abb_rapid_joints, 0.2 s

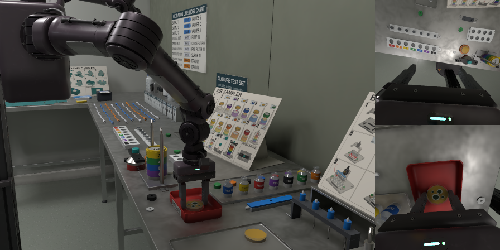R joints 89 65 -123 99 -56 -6 37, 418 -360 22, 0 0 -100, -100 8 0, 54. L joints -22 138 34 113 -72 41 143, 435 270 366, 0 0 -100, 0 -100 0, 110. Torso joints 837. Base. Camera 22 -1150 454, 42 88 -23, 90 -43 1
T_ROB_R: MoveAbsJ [89.1,64.8,-122.8,98.8,-56.5,-5.6,37.2], vmax, fine, tool0;
T_ROB_R: g_MoveTo 54.4;
T_ROB_L: MoveAbsJ [-21.8,138.1,34.4,112.9,-72.2,40.8,143.5], vmax, fine, tool0;
T_ROB_L: g_MoveTo 110.0;
Set_torso [836.6];
Set_base [0.0,0.0,0.0];

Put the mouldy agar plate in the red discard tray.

T_ROB_R: MoveAbsJ [89.1,64.8,-122.8,98.7,-56.5,-5.4,37.0], vmax, fine, tool0;
T_ROB_R: g_MoveTo 68.4;
Set_base [-0.2,0.1,0.0];
